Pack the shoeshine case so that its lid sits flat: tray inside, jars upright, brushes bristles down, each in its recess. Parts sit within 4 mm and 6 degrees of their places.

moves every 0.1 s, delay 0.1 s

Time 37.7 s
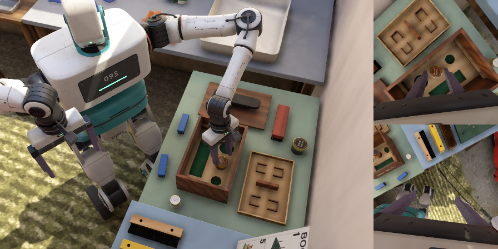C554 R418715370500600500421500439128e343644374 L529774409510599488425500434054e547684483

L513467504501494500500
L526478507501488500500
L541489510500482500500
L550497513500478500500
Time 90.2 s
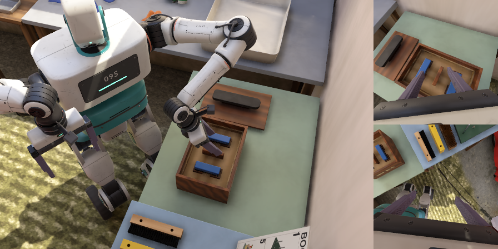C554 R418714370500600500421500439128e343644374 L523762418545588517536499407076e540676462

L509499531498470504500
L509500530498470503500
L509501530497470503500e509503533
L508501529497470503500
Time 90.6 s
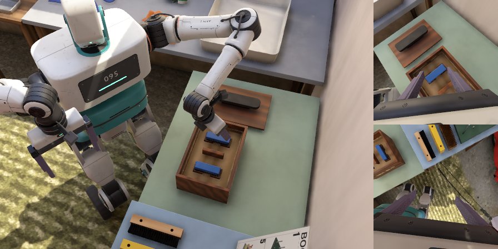C554 R418714370500600500421500439128e343644374 L526762430530591529570499429076e544678471

L508501529496470502500
L509502529496470502500
L509502528496471502500
L509502527496471501500
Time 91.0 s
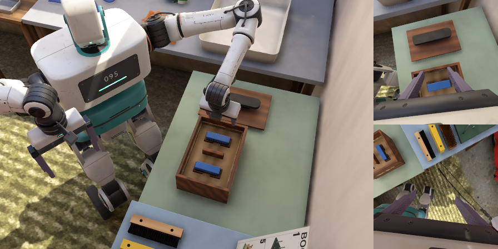C554 R418714370500600500421500439128e343644374 L530762443512594533594500467076e547681489

L509503527496470500500
L510504527496470500500
L510505526496470499500
L510505526496470499500
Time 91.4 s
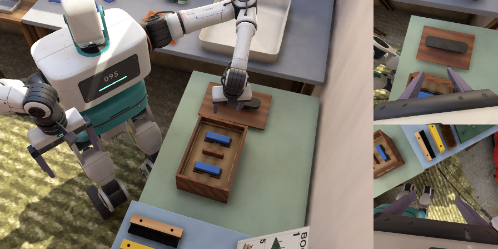C554 R418714370500600500421500439128e343644374 L535764456495596527598500518076e545689514

L511505526497471498500
L512506526497471497500
L511508526497471497500
L511509526497470497500
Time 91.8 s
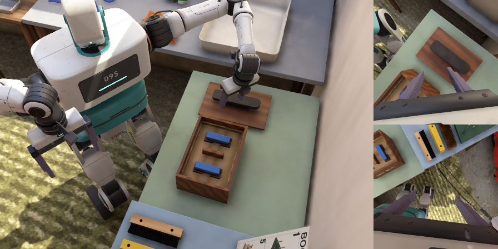C554 R418714370500600500421500439128e343644374 L539766466488597519584500554076e540696528

L512510525497471497500
L512512524498472496500
L510513521499476496500
L508513517499481497500
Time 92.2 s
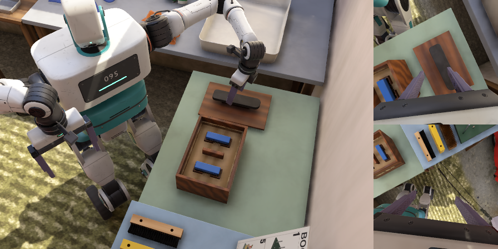C554 R418714370500600500421500439128e343644374 L544771477486599508552500585076e529706543

L507514513499486498500
L505514509500490498500
L503511505500495499500e495507503
L501507502500498499500e497504502
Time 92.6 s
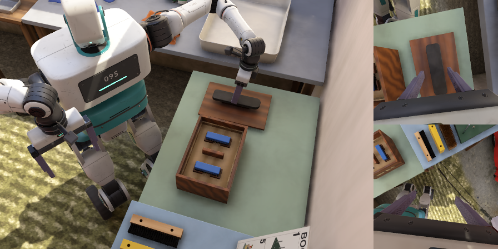C554 R418714370500600500421500439128e343644374 L547777483488599504531500595076e523709548

Le499502500
L500501500
hold
hold
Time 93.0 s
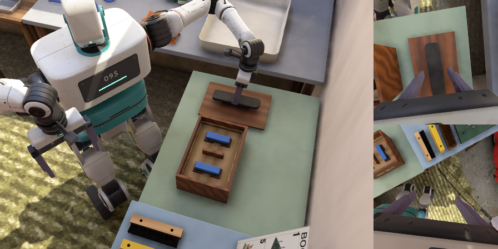C554 R418714370500600500421500439128e343644374 L547778484489599503529500596076e522711549

L499506500
L499512500
L500515500
L500514499
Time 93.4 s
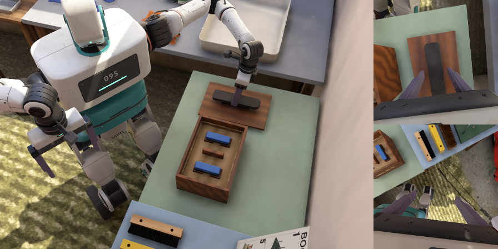C554 R418715370500600500421500439128e343644374 L547781484489599504529500596076e522710549

L500511499
L500509500500500500460
L500507500500500500460
L500505500500500500460
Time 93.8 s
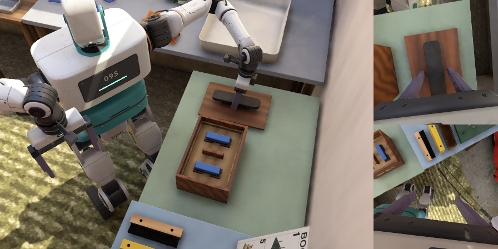C554 R418714370500600500421500439128e343644374 L547786483489599504529500596076e523709548

L500503500
L500501500500500500460
L500501500500500500490
L500501500500500500490
L500501500500500500490
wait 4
L500496500
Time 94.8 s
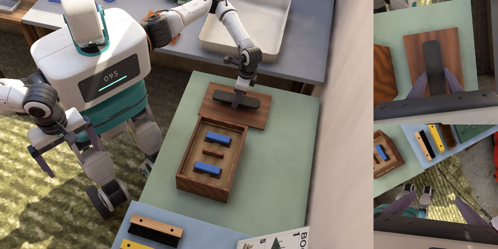C554 R418714370500600500421500439128e343644374 L547788483489599504529500596052e523709548

L500490500
L500480499
L500470498500501500500
L498459495500503500500
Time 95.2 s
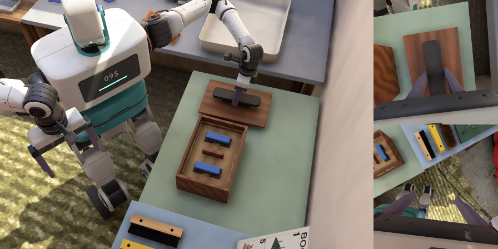C554 R418714370500600500421500439128e343644374 L547782483488599504529500596052e522709548

L496454490500507500500
L493458482500512500500
L491464477500515500500
L490471474500517500500
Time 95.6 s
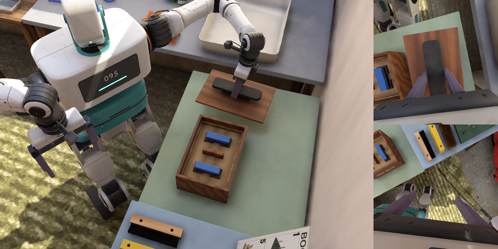C554 R418714370500600500421500439128e343644374 L545764478489599505542500591052e526707546

L489477472499518500500
L489482472500518500500
L489484472500518500500
L489487472500518500500
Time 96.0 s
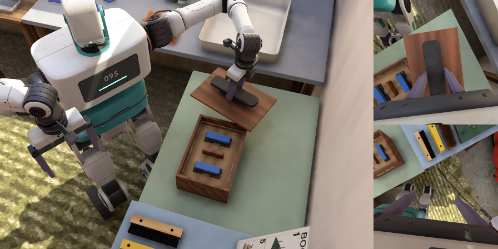C554 R418714370500600500421500439128e343644374 L540755466491599508565499576052e535700536

L489489472499518500500
L490491472499518501500
L490492471500518501500e512481470
L489493471500518500500e510480470
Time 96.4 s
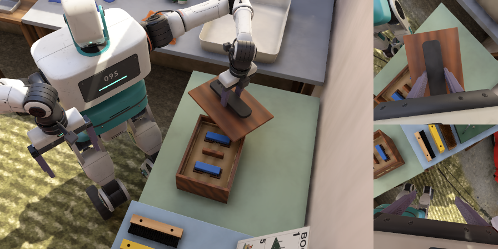C554 R418714370500600500421500439128e343644374 L536751454493599510583500555052e542693523

L489493472499518499500
L489495473499518500500
L490497472500518500500
L490498471500518500500
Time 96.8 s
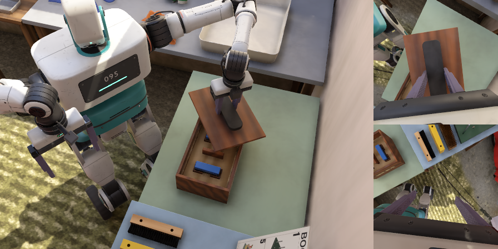C554 R418714370500600500421500439128e343644374 L530749440497599512596500527052e546684506

L489499471500518500500
L489500472499518500500
L490501472499518500500
L490503472500517500500
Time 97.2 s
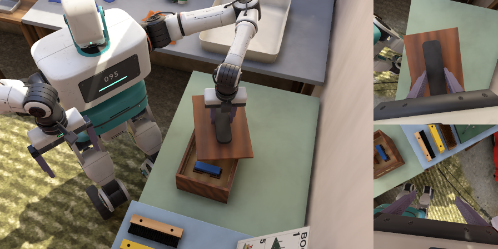C554 R418714370500600500421500439128e343644374 L526750429500599512600500502052e547681495

L489506472500517500500
L490508475500516500500e497497472
L492509478499514500500e497498477
L494511484499510500500e498502483
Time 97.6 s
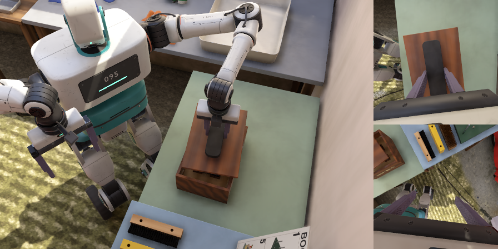C554 R418714370500600500421500439128e343644374 L522753417503599512597500477052e546680481

L496513489500507500500e499504487
L498511494
L499507498500501500500
hold
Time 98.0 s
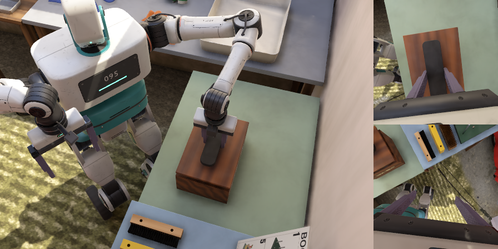C554 R418715370500600500421500439128e343644374 L520759413504599512595500469052e546681475

hold
L500498500
hold
L500499500
L500503500
L499507500
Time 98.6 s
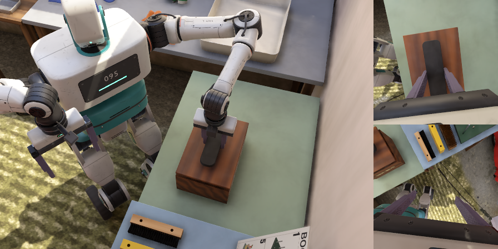C554 R418715370500600500421500439128e343644374 L520759413504599512595500469052e546682475

L499508500
L500506500
L500502500499500500500
hold
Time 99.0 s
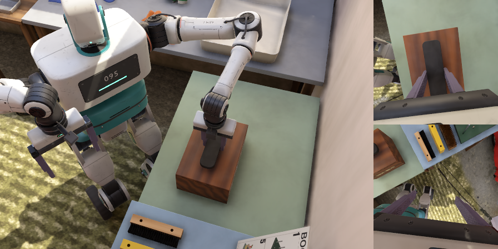C554 R418714370500600500421500439128e343644374 L520763413504599512595500469052e546684474

hold
L500501500500500500514
hold
hold
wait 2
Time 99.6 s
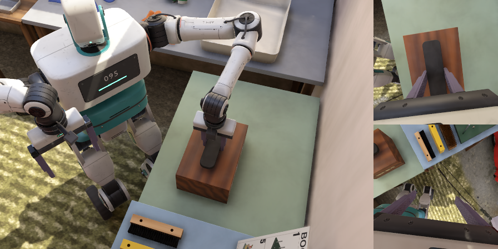C554 R418714370500600500421500439128e343644374 L520763413504599511595500469055e546684474

L500500500
L500499500500500500520
L500495500
L500489500
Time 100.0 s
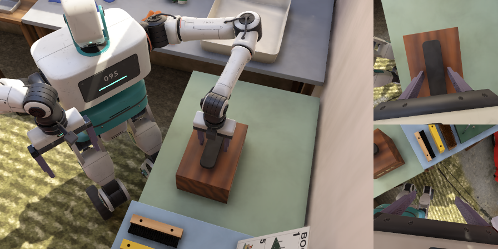C554 R418715370500600500421500439128e343644374 L520763413504599511595500469085e546684474

L500479500
L499469501
L495464508
L490463516e497482514
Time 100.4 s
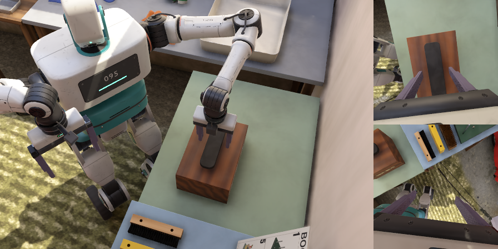C554 R418714370500600500421500439128e343644374 L520754413504599511595500469086e545680475

L489466519
L490472517
L491484514
L493493512
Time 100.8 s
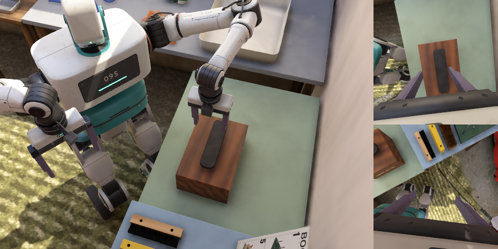C554 R418714370500600500421500439128e343644374 L516740421504599511595499469086e544674482

L496500507
L498504503
hold
hold
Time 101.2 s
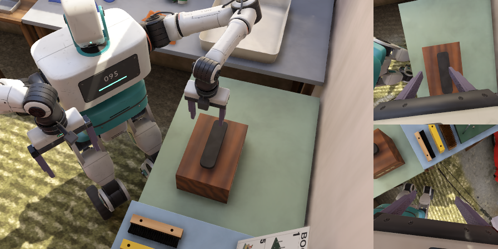C554 R418714370500600500421500439128e343644374 L514739424504599511595500469086e545674484

hold
hold
hold
hold
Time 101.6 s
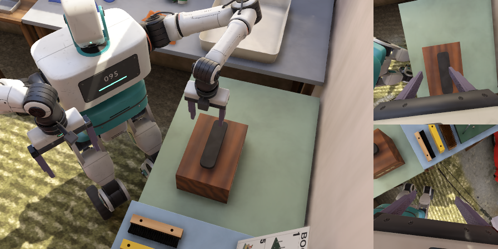C554 R418714370500600500421500439128e343644374 L514739424504599511595500469086e545674484

hold
hold
hold
hold
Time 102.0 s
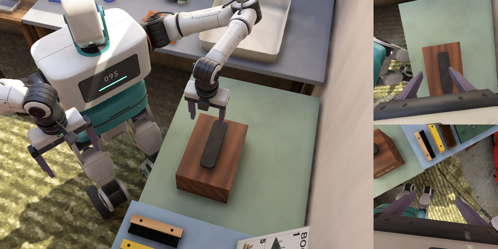C554 R418714370500600500421500439128e343644374 L514739424504599511595500469086e545674484

done
